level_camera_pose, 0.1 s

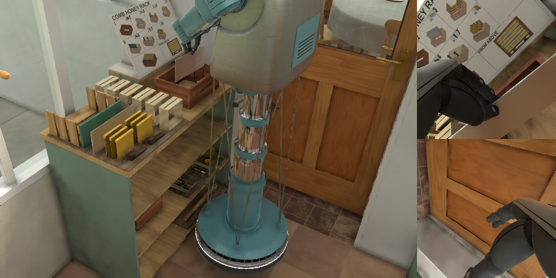R 340 1076 1743, 72 52 -46, 37 27 89, 96, tips 15 -12 123, 21 106 124, 4 106 125. L -59 810 1821, -8 100 -5, 88 5 -48, 0, tips 16 -39 124, 24 -51 126, 7 -52 125. Base. Camera 1822, 2 58 81, 100 -3 0
R585769686572552454537527589096t500500500i500500500m500500500 L485703705492600495588505452000t500500500i500500500m500500500 B500500500

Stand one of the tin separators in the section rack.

L485703705492600495587505452000t502488496i498506497m499506497
